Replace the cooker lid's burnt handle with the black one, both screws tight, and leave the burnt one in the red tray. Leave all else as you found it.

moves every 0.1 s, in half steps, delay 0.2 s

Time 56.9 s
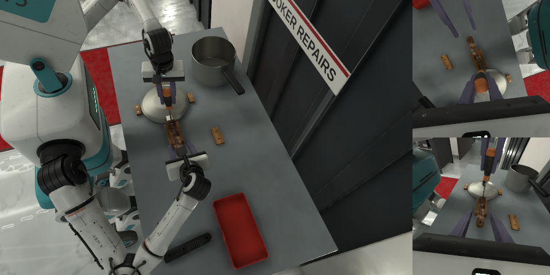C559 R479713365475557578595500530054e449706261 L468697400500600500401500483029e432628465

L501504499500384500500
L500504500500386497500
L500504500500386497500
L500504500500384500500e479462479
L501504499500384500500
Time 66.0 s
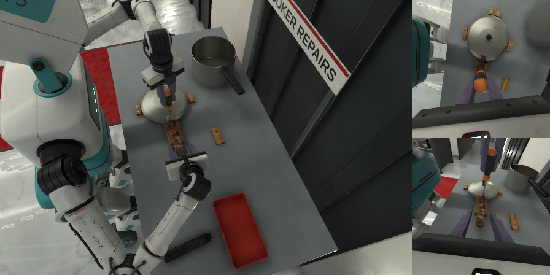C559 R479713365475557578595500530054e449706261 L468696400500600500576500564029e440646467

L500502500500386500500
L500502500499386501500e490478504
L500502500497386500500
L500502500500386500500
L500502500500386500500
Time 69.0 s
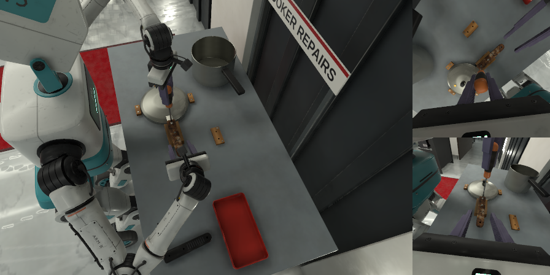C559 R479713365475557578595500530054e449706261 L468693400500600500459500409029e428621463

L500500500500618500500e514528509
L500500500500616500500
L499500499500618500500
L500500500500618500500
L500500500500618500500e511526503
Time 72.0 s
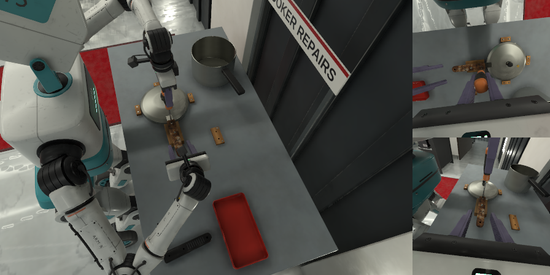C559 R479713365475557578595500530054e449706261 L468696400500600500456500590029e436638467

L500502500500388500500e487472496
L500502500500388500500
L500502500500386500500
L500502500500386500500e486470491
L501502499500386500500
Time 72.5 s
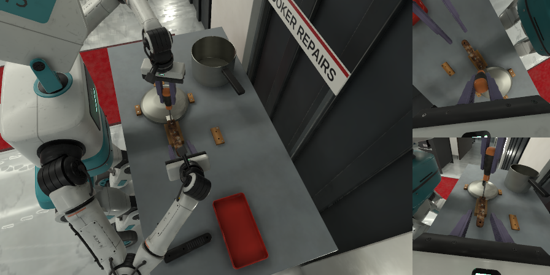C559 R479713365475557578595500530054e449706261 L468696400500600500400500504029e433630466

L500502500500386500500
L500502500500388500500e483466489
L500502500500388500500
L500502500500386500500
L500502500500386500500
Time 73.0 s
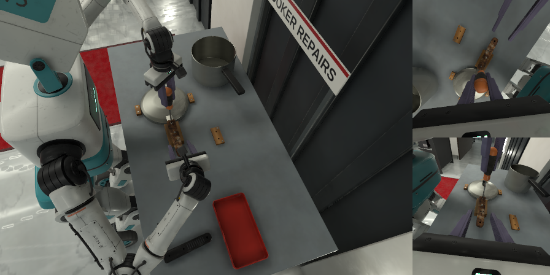C559 R479713365475557578595500530054e449706261 L468696400500600500450500414029e429622463

L499502499500388500500e479464476
L500502497500388500500
L501500499500394500500
L500490500500434500500
L500478500500486500500
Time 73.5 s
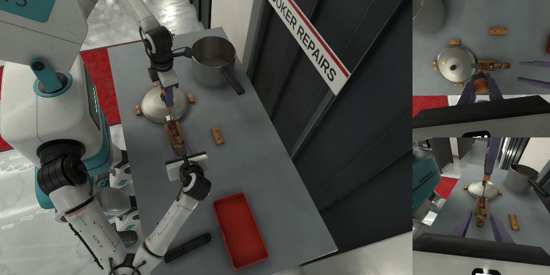C559 R479713365475557578595500530054e449706261 L468696400500600500552500414029e423612458

L500482500501548499500
L500492500500594500500
L500500500500614500500e520532523
L503500500500618500500
L500500500500618500500
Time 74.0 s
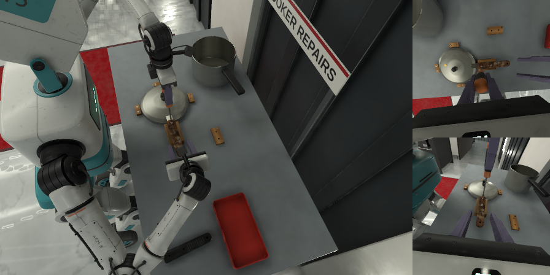C559 R479713365475557578595500530054e449706261 L468693400500600500536500407029e423613459

L500500500500616500500
L500500500500616500500e517530514
L500500500500618500500
L500500500500618500500
L500500500500618500500e516530510
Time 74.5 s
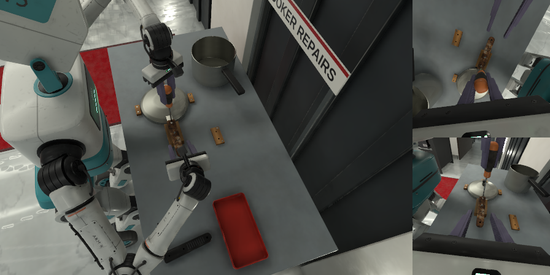C559 R479713365475557578595500530054e449706261 L468693400500600500424500435029e429622464

L499500499500618500500
L499500499500618500500
L500500500500618500500e514528503
L500500500501616501500
L499500499501616501500
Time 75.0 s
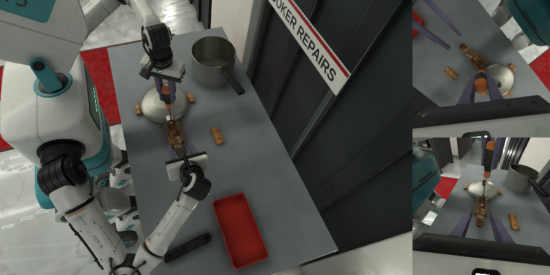C559 R479713365475557578595500530054e449706261 L468693400500600499408500540029e433631467

L499502499500618500500e511526503
L500504500500618500500
L500506500500618500500
L500504500500618500500
L500502500500614500500e507522501
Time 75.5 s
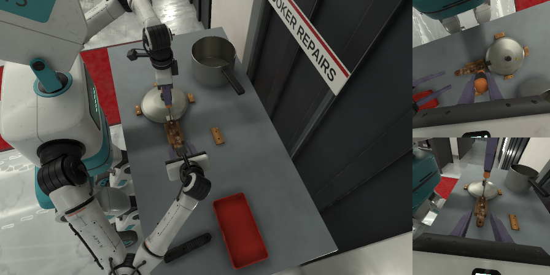C559 R479713365475557578595500530054e449706261 L468694400500600500496500600029e437639467

L500508500500598500500
L500516500501574499500
L500512500501542499500
L500504500500514500500
L500502500
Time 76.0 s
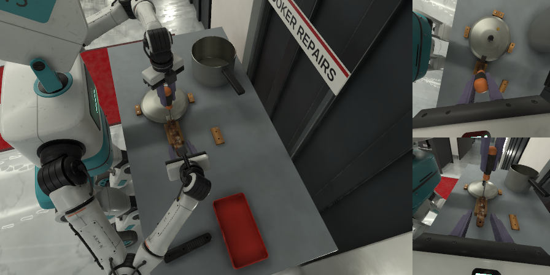C559 R479713365475557578595500530054e449706261 L468696400500600500575500567029e439646467

hold
L500502500500492500500
L500502500500452500500
L500502500500408500500e490478504
L500502500499388501500
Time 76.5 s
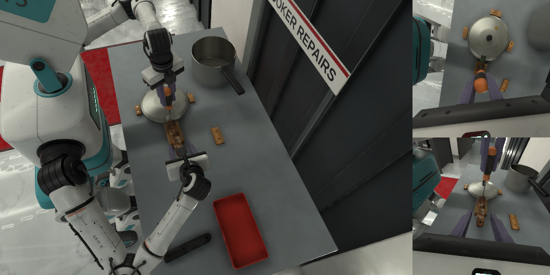C559 R479713365475557578595500530054e449706261 L468696400500600500572500569029e439646467

L500502500499386501500
L500502500500386500500
L499502499500386500500e490476501
L500502500500386500500
L500502500499388501500
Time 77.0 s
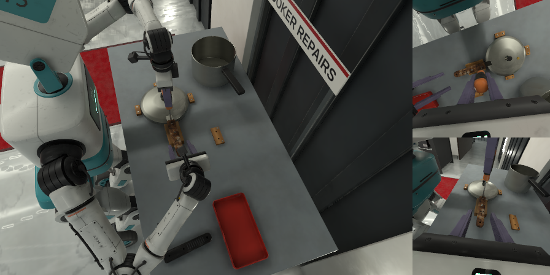C559 R479713365475557578595500530054e449706261 L468696400500600500476500597029e437640467

L500502500499388501500e487474499
L499502499500386500500
L499502499500386500500
L500502500500386500500
L500500500499386501500e484470496
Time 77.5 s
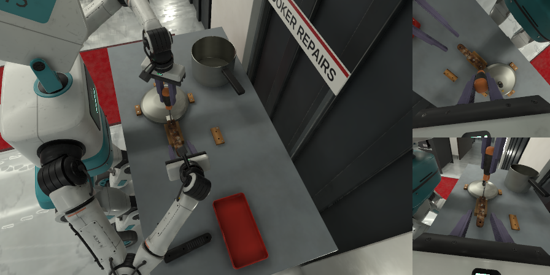C559 R479713365475557578595500530054e449706261 L468696400500600500403500524029e434633467

L500500500500388500500
L499500499500388500500
L499500499500386500500
L500500500500386500500e482466487
L500500500500388500500
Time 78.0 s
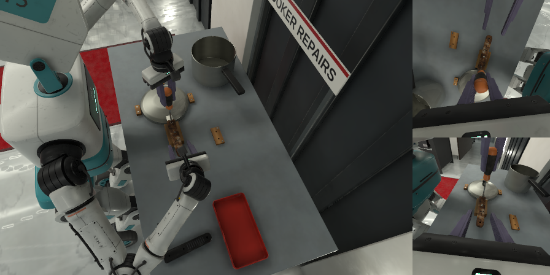C559 R479713365475557578595500530054e449706261 L468696400500600500425500434029e430625465

L500500500500386500500
L500500500500386500500e480464480
L500500500500388500500
L499498499500396500500
L500488500500434500500
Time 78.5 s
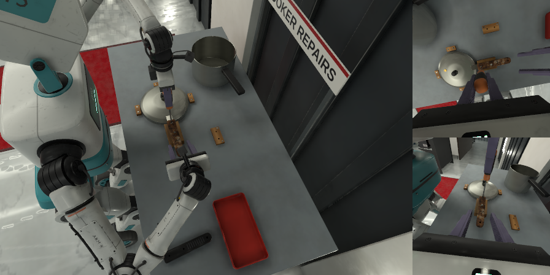C559 R479713365475557578595500530054e449706261 L468696400500600500533500406029e425616461

L500478500500484500500
L500482500500546500500
L500494500500596500500
L500500500500616500500e520532520
L501500501500618500500
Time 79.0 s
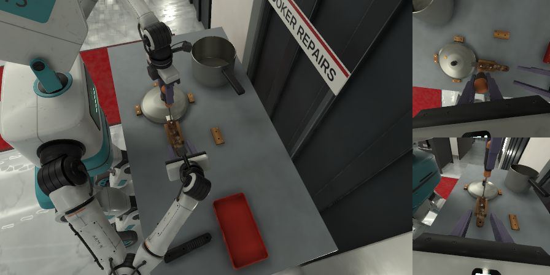C559 R479713365475557578595500530054e449706261 L468693400500600500546500411029e423613459

L500500500500618500500
L501500499500616500500
L500500500500616500500e516530513
L500500500500618500500
L500500500500618500500
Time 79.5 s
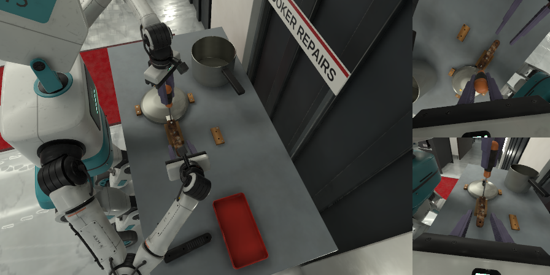C559 R479713365475557578595500530054e449706261 L468693400500600500441500420029e429622464

L500500500500618500500e516528507
L499500499500618500500
L499500499500618500500
L500500500500618500500
L500500500500618500500e511522500
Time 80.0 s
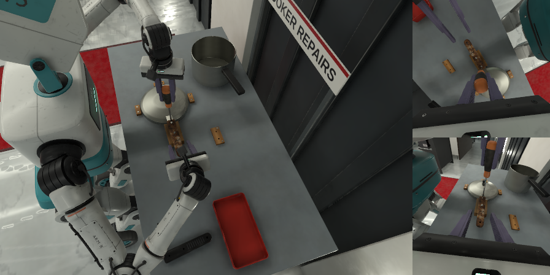C559 R479713365475557578595500530054e449706261 L468693400500600500402500519029e433631466

L500500500500616500500
L500500500500618500500
L500500500500618500500
L499500499501618499500
L499502499501618499500e504508499
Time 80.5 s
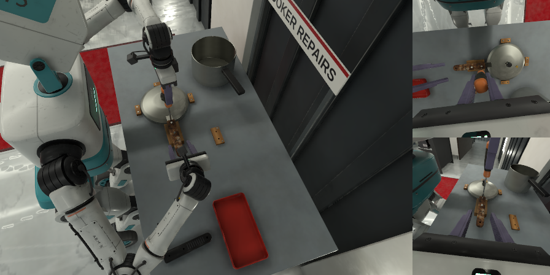C559 R479713365475557578595500530054e449706261 L468693400500600499474501597029e436638467

L500504500500614500500e499494499
L501502501500596500500
L499502501500574500500
L499502501500542500500
L500500500
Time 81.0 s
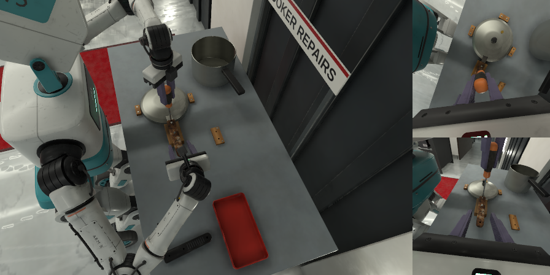C559 R479713365475557578595500530054e449706261 L468694400500600499568501574029e438642467

L500498500500502500500
hold
hold
L501512499501500499500
L501520499501492499500
L500516500500452500500
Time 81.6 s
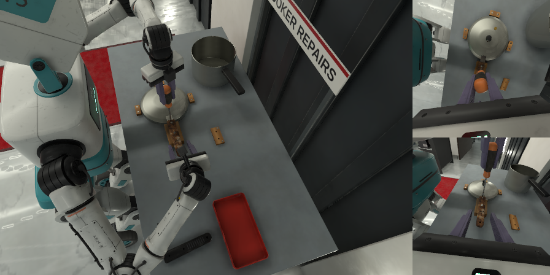C559 R479713365475557578595500530054e449706261 L468693400500600499576501565029e438643467

L500504500500410500500e492480503
L500504500500390500500
L500504500500386500500
L501504501499386501500e489476500
L501504501499384501500
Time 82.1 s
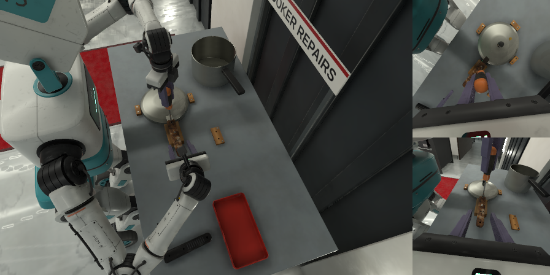C559 R479713365475557578595500530054e449706261 L468696400500600500530500595029e437641467

L500504500500384500500
L499504499500386500500
L500504500500386500500e487470496
L500504500500386500500
L500504500500384500500
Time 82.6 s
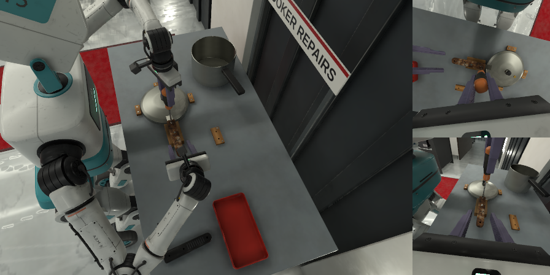C559 R479713365475557578595500530054e449706261 L468696400500600500438500579029e435634467

L500502500500386500500
L500502500499386499500e484470493
L500502500499384499500
L501502499500386500500e482466487
L501502499500388500500
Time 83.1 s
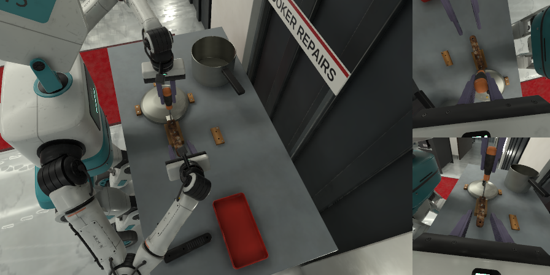C559 R479713365475557578595500530054e449706261 L468696400500600500404500472029e431626465

L499502499500386500500
L499502499500386497500
L500502500500386497500e479462479
L501502499500386500500
L501502499500388500500
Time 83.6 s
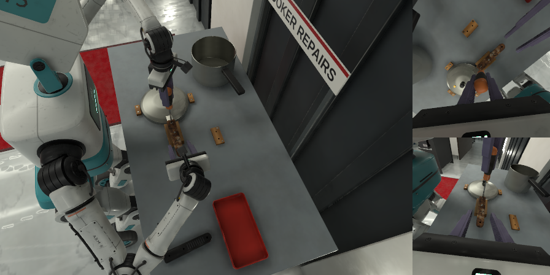C559 R479713365475557578595500530054e449706261 L468696400500600500480500402029e426617461

L500500500500396500500
L500490500499434499500
L500480500500484500500
L500482500501546499500e500504506
L500494500500596500500e514522517
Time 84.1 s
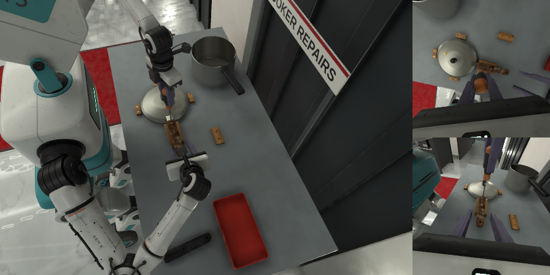C559 R479713365475557578595500530054e449706261 L468695400500600500566500425029e421609456

L501500501500614500500
L501500501500616500500
L500500500500618500500
L500498500500618500500
L500500500500618500500e518530513
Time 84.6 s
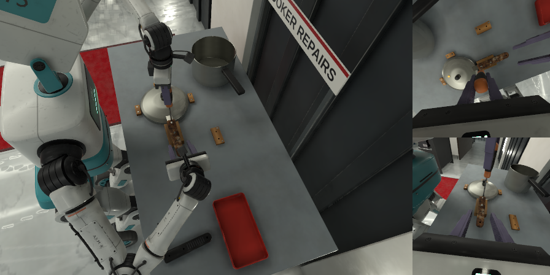C559 R479713365475557578595500530054e449706261 L468693400500600500492500400029e425615460

L499500499500618500500
L499500499500616500500
L501500499500616500500
L501500499501618501500e517528506
L500500500501618501500
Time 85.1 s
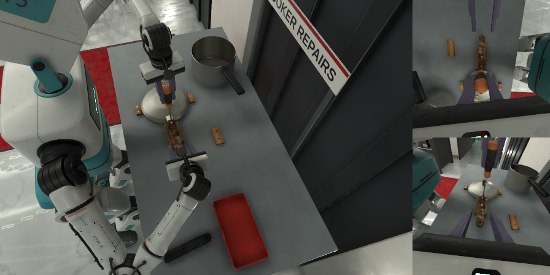C559 R479713365475557578595500530054e449706261 L468693400500600500407500463029e430625465

L500500500500618500500
L500500500500618500500e511528506
L500500500500618500500
L499500499500618500500
L500504500500618500500e511524500
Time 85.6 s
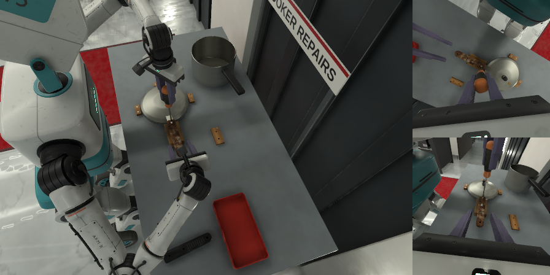C559 R479713365475557578595500530054e449706261 L468693400500600500427500568029e434633467

L500506500501618499500
L500504500501618499500
L499504499501614501500
L500508500501596501500
L500514500500574500500e503516506
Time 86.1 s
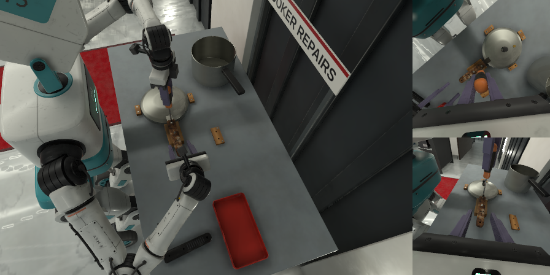C559 R479713365475557578595500530054e449706261 L468694400501600500530500596029e438641467

L499512501500542500500
hold
hold
L500502500500452500500
L500502500500402500500
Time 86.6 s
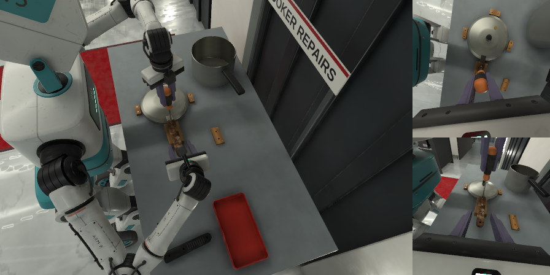C559 R479713365475557578595500530054e449706261 L468696400500600500576500565029e439645467

L500502500500384500500
L500502500500384500500e490476501
L500502500500384500500
L500502500500384500500
L500502500500386500500e489474500
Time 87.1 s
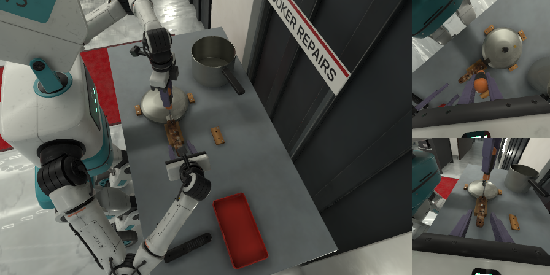C559 R479713365475557578595500530054e449706261 L468696400500600500507500600029e437640467

L500502500500386500500
L500502500499386499500
L500504500499386499500e487474499
L500504500497384500500
L501504499499384501500
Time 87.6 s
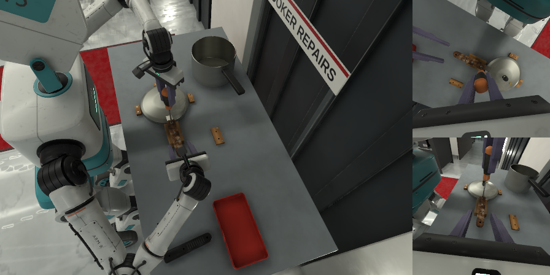C559 R479713365475557578595500530054e449706261 L468696400500600501415500553029e435634466

L500504497500386500500e484468490
L499504499499386499500
L499504499499386499500
L501504499499386499500
L501504499500386500500e483466486
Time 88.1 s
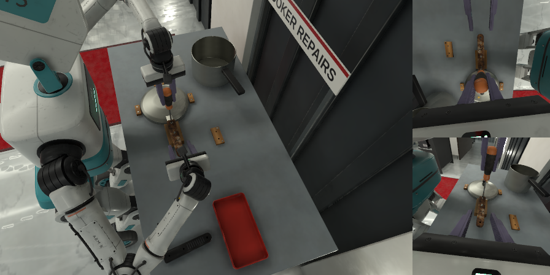C559 R479713364475557578595500530054e449706261 L468696400500600501414501449029e431625465

L501504499499384499500
L500504500499384499500
L500504500499386499500e477464477
L501504499500386500500
L500504497501386499500
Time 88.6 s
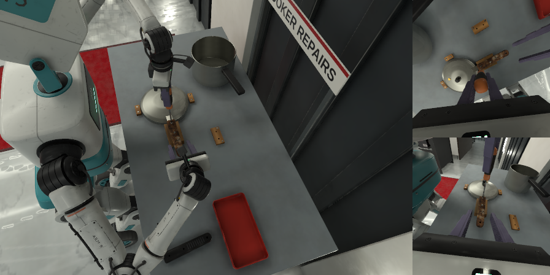C559 R479713365475557578595500530054e449706261 L468696400500600500506500400029e426617461

L499504499501386499500
L500504500500386500500
L500504500500386500500
L500504500500386500500e472464458
L499504499500386500500
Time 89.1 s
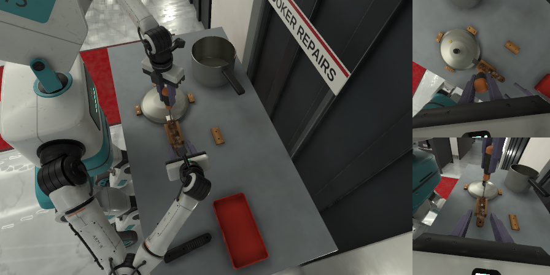C559 R479713365475557578595500530054e449706261 L468696400500600500591500459029e420607453

L499500499500394500500
L500486500500434500500
L500472500500476500500
L500478500
hold
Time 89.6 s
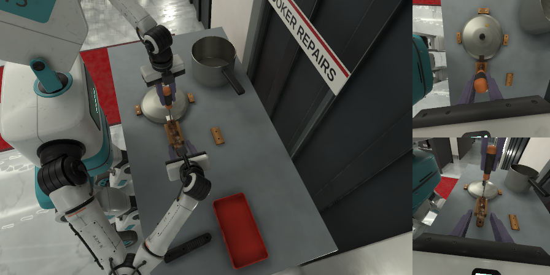C559 R479713364475557578595500530054e449706261 L468695400500600500587500549029e413600443

L500498500
hold
R499502504500500500503 L500496500500502500500
R493512524 L503486503500504497500
R487522547500498500500 L506478508497506494500
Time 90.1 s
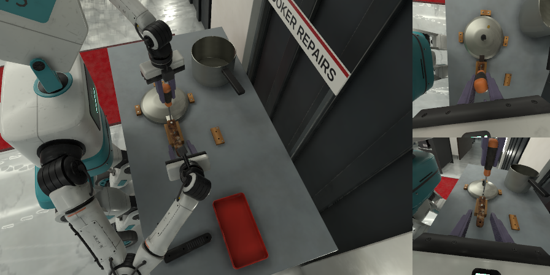C559 R479713365475557578595500530054e449706261 L468692400500600500586500551029e412599443

R484528561 L514480523492516486500
R484532564500498500500 L524486538487530479500
R487536549500498500500 L530492550486538472500
R493534530 L531496554483540466500e464538617
R496522513 L528498557485540465500e466566636
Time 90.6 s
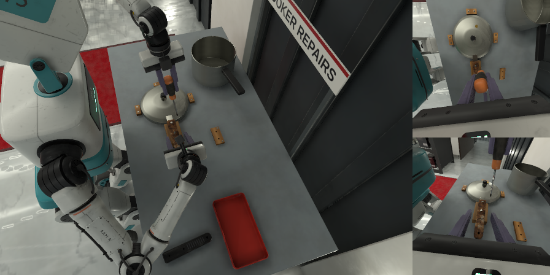C559 R475720378474557578595500532057e453712269 L472687406512599492593491535029e407599452

L527500558485538465500e463582633
L524502555483538463500e453586614
L520500548482538462500e446588596
L513500538483534463500
L508498528483530466500
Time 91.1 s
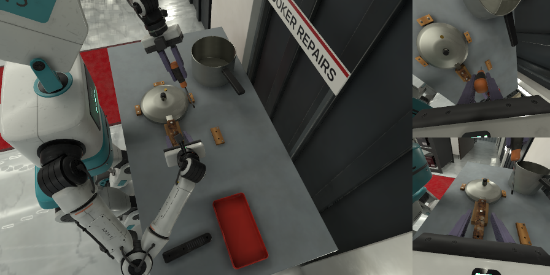C559 R474724381474557578595500532057e452714272 L479687421538586467592461503029e396617486

L504496518486524472500
L501496513490518479500
L499498507
hold
L500500500500500500500
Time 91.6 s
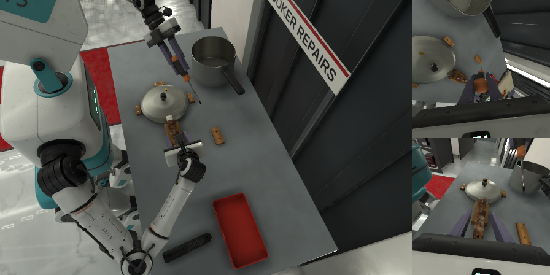C559 R474724381474557578595500532057e452714271 L481687427548569447578438490029e384637502

hold
hold
R496520510
R491540523
R491540523
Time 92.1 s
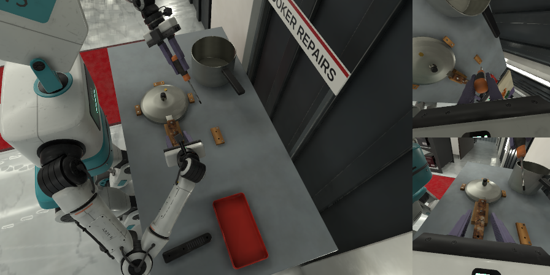C559 R474725381474557578595500532057e452714271 L481687427548569446578438490029e384638502

R493532516
R497518508
hold
hold
R500500500500500500460
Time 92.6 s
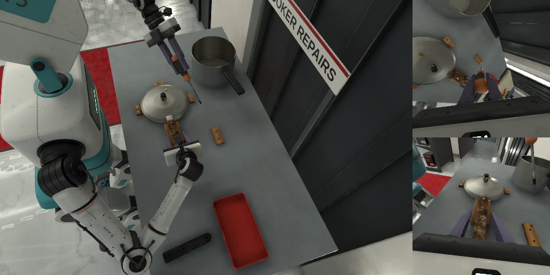C559 R473733385474557578595500532057e450718274 L481687427548569447578438490029e384638502

R500500500500500500460
R500500500500500500460
hold
R500500500500500500461
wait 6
R500496500496500499500
R500494500492500497500
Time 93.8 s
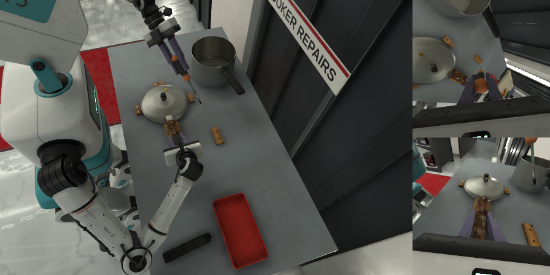C559 R473733385474557578595500532033e450718274 L481687427548569446578438490029e384638502

R499492501490500496500
R499494501492500497500
R499496501493500499500
R500496500496500499500
R500494500
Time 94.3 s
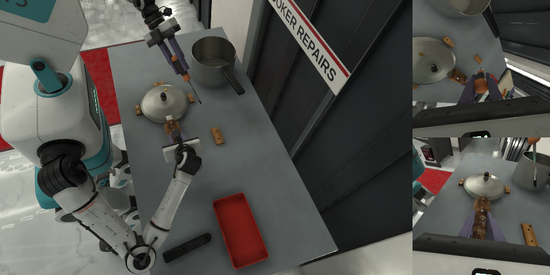C559 R473731386475563574595500532033e454716276 L481687427548569447578438490029e384638502

R500490500
R500488500507500501500
R501490499511500503500
R501490499511500503500
R501490499510500504500
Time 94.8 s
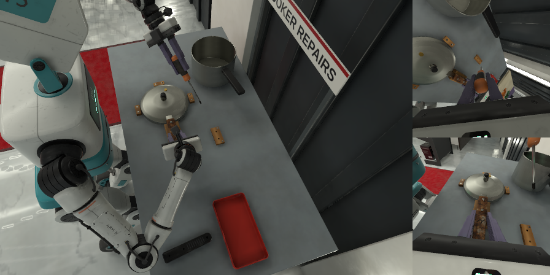C559 R472729386475563573595500532033e455716276 L481687427548569446578438490029e384638502

hold
hold
hold
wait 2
R497498500
hold
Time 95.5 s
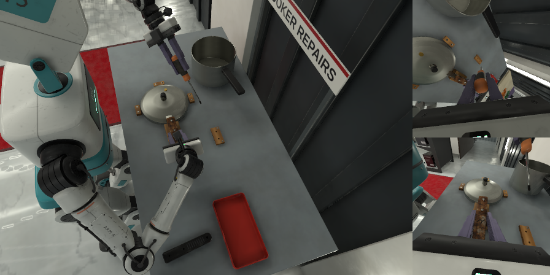C559 R473728385474558577595500532033e452717274 L481687427548569446578438490029e384638502

R497500500
hold
R500500500
R501498499
R506488494
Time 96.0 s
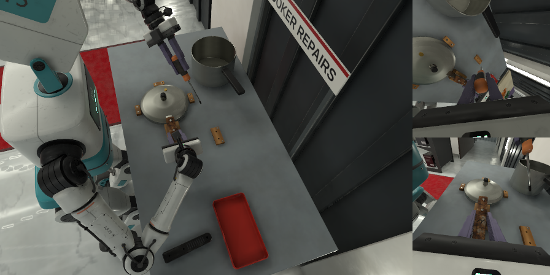C559 R472728386474558577595500532033e452717274 L481687427548569446578438490029e384638502

R513478484
R530480459501500501500
R548488432
R560492415501502501500
R568494407
